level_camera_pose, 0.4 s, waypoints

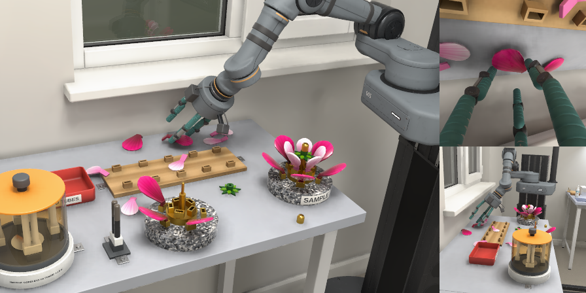R -64 705 1404, -52 77 36, -26 26 -93, 63. Base. Camera 746, 3 47 88, 100 -7 0
R484676601448577536474526407063 B500500500

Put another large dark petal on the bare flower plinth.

R487671599448577536475527407050
